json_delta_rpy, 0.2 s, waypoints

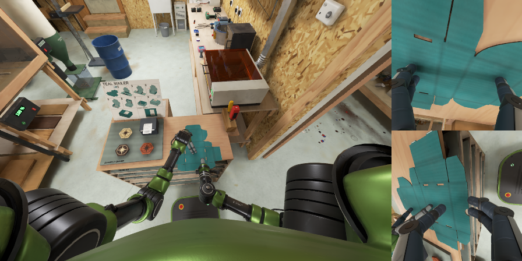R 336 -70 928, 47 -1 -88, -88 3 -47, 40, tips 0 -29 146, 12 28 147, -12 28 146. L 530 -13 895, 3 -28 -96, 98 20 -2, 126, tips 0 81 142, 12 -80 143, -12 -77 144. Base. Camera 100 -7 1761, 52 -5 -85, -9 -100 0

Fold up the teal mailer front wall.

{"right": {"position": {"x": 0.1, "y": -0.2, "z": 0.2}, "thumb": {"thumb_x": 0.0, "thumb_y": -0.8, "thumb_z": -0.1}, "index": {"index_x": 0.0, "index_y": 0.1, "index_z": -0.2}, "middle": {"middle_x": 0.0, "middle_y": 0.3, "middle_z": 0.1}}, "left": {"position": {"x": -18.6, "y": 0.6, "z": -5.7}, "rotation": {"roll": 0.1, "pitch": 0.0, "yaw": -0.9}, "thumb": {"thumb_x": 0.0, "thumb_y": -7.3, "thumb_z": 3.4}, "index": {"index_x": 0.0, "index_y": 5.0, "index_z": 2.0}, "middle": {"middle_x": 0.0, "middle_y": -0.1, "middle_z": -0.1}}, "base": {"forward": -0.3, "left": 0.2, "turn_left": 0.0}}
